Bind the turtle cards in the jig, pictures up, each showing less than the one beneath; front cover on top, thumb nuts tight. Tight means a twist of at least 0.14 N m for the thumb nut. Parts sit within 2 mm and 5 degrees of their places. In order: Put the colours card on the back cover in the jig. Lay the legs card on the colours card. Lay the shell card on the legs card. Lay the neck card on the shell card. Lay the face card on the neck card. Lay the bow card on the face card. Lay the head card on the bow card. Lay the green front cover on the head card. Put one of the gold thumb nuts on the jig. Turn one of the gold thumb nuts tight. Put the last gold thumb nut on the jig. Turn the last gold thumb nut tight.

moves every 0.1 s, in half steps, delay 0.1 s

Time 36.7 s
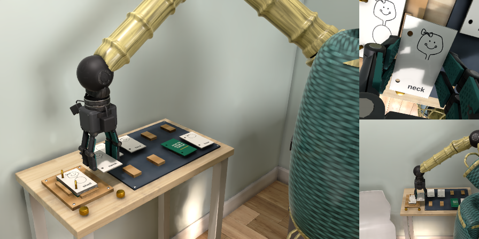C524 R448621458501600500570499571059e526500521

R462502483e480520482
R477500487e489512486
R490500493
hold
hold
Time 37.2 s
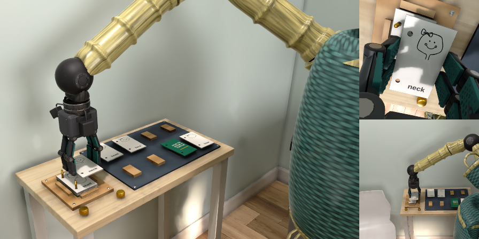C524 R441622454500600500571500571059e523503518

hold
hold
R494500495
R488500488
R485504484
R485508484
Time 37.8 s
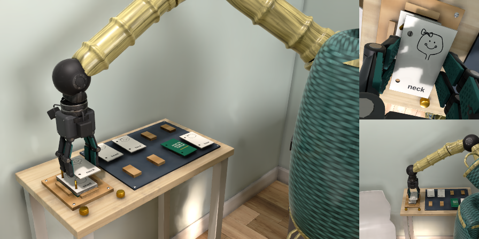C524 R439622452500600500570500571059e522504516

R491508491
R495508496
R500510500
R500516500
R500518500
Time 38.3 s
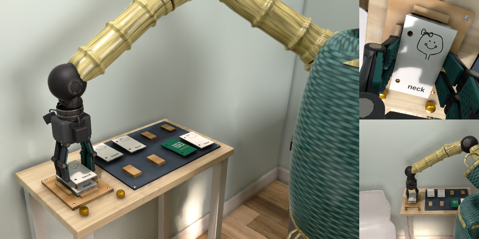C524 R437625451500600500571500571059e520506514

R500516500
Re496508505
R501502498
hold
hold
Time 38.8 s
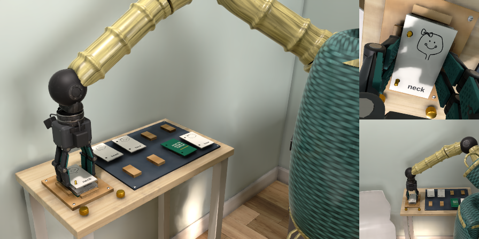C524 R437628450500600500571500571059e519508514

R500504500
R500508500
R500508500
R500506500500502500511
R500504500
hold
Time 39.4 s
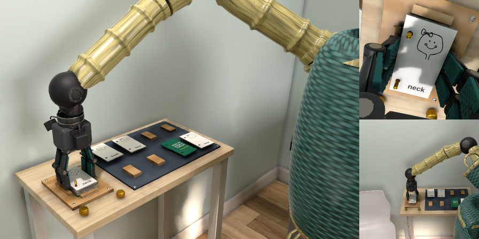C524 R437629450500600500571500570068e518509514

hold
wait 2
R500490500
R502478501
R503462503
R506454507e517478512
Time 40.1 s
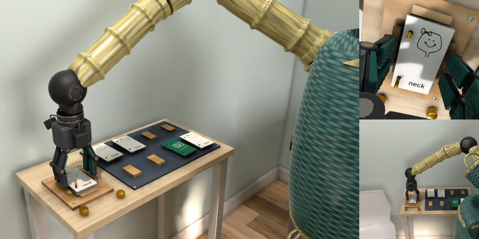C524 R438626451500600500571500570070e520506514

R512464523e519480526
R521480545e523480537
R533494568e530478551
R540500582e535478562
R544500591e539478568
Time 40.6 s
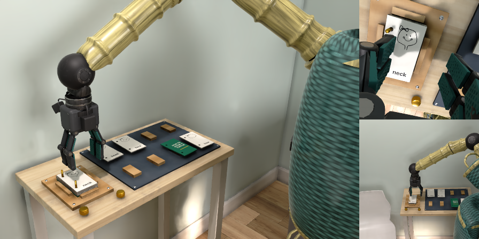C524 R443620462500600500571500570070e528500526

R547500594e545478571
R548502597e546480572
R548502597e549484571
R547506594501502498500e547488565
R543510588e543494559
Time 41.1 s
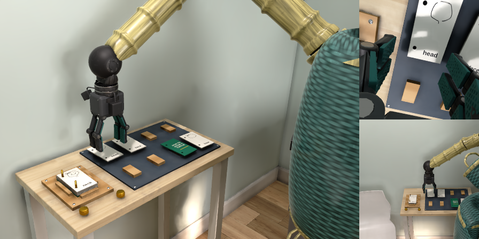C524 R454620485499600500571501570070e538495542

R537516574e535498549
R532518561e528500539
R522516543e517502525
R513510526e509502515
R506506511e502502505
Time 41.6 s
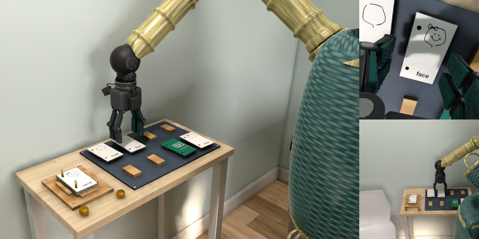C524 R464625505500600499572501570070e547495555

R501502503
hold
hold
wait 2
R499508497
R498516499
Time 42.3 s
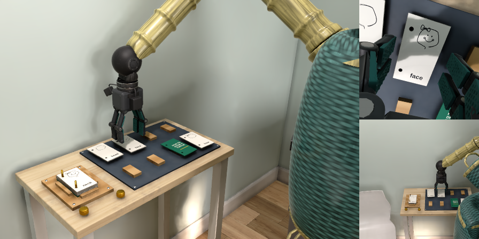C524 R464625506500600500572500570070e547495555

R498522499
R500524500
R500522500
R500516500e493510501
R502508501e498506504
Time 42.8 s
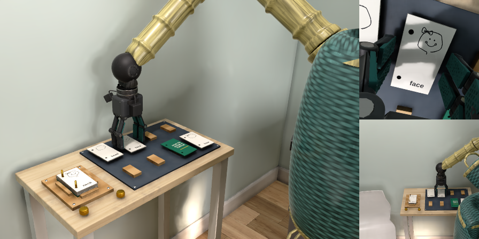C524 R464631506500600500572500570070e544498554

R502502501e501502503
Re499500502
R500500500500500500480
hold
hold
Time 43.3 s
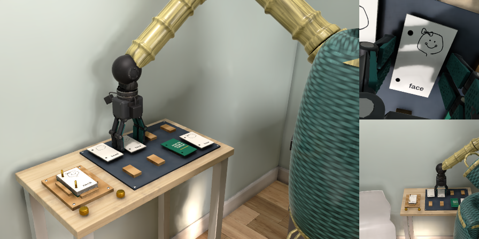C524 R464632506500600500572500570067e544498555

hold
hold
hold
R500488500
R501474498
R499458493
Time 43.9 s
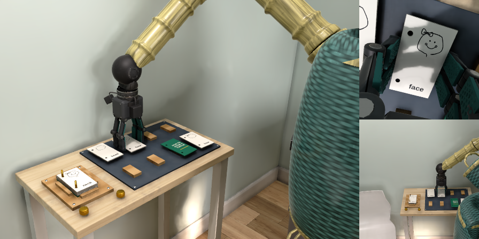C524 R464630506500600500572500570059e545497555

R493450486e515482496
R483458466e499488482
R475478445e477498463
R464494420e459504446
R456500403e448510435
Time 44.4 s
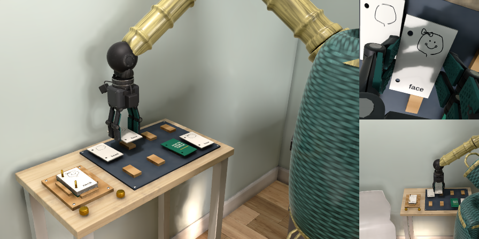C524 R461621499500600500572500570059e545494551

R454502398e446514429
R454502398499498502500e449518428
R454502398e451520429
R455502400499498502500e454522428
R459500411e461522436
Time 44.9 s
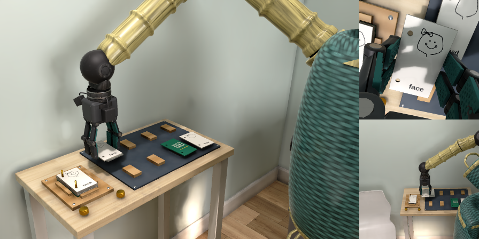C524 R448621469500600500571500570059e528499527

R468502426e468520446
R478500448e480512462
R485500469e488508477
R495500487e495504491
R499500497e498502499
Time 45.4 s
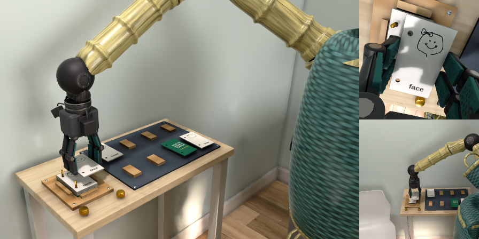C524 R441622454500600500571500571059e523503518

hold
hold
hold
R501500503
hold
R501500503
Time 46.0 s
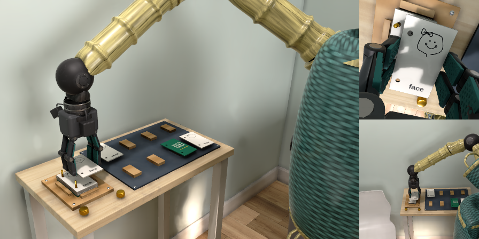C524 R441622454500600500571500571059e523503518

hold
hold
hold
R494500493
R487500485
R483504484
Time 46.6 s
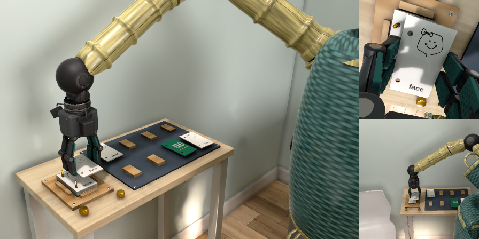C524 R440622453500600500571500571059e522504517

R485508484
R492508490
R497508497
R500510500
R500514500
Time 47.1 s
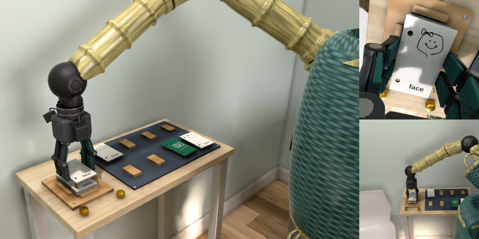C524 R438624451500600500571500571059e520506514

R498516499
R500522500e491516500
Re494510504
R502502501
hold
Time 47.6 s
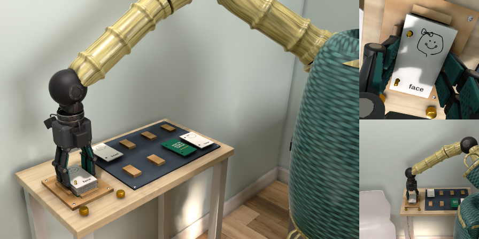C524 R437628451500600500571500571059e519508515

hold
hold
hold
R500504500
R500510500500500500511
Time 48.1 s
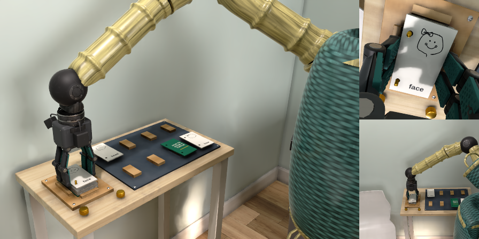C524 R438628451500600500571500571059e519508515

hold
hold
hold
hold
hold
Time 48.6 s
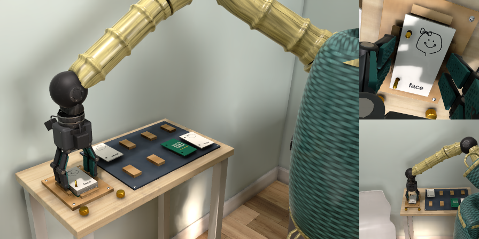C524 R438629451500600500571500571070e519508515

hold
R501500498
hold
hold
R500498500
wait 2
R500490500
R500478500500500500495
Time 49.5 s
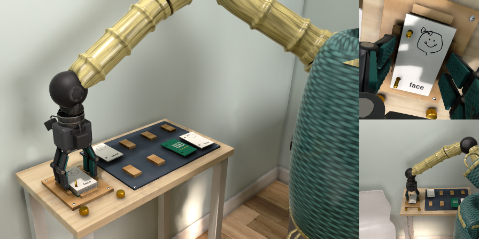C524 R438628450500600500571500571070e519508514

R504464502
R508458506e517480512
R521468516e521476521
R537482530e526472529
R557494544e535466540
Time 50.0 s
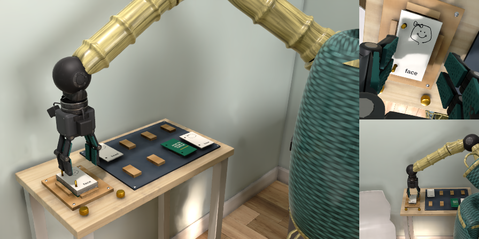C524 R442620454499600500571501571065e524501519

R570498554e541462550
R577500562501502498500e548460553
R581500563e550462554
R581502563e553466553
R580500565501502498500e556466552
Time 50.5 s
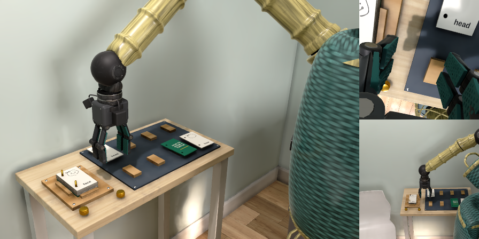C524 R460620468499600500571501570065e535493530

R582500566e557468553
R580500565501502498500e558470551
R582500566e561472550
R583502564501502498500e564474549
R581500563e564476547
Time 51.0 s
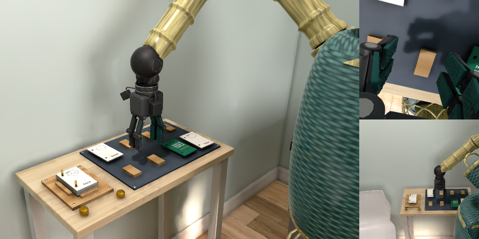C524 R485620488499600500572500569065e554482546

R581500563501502498500e567478546
R580500565e569480547
R581502563e570484545
R576506561501502498500e565488541
R571510557e560492536
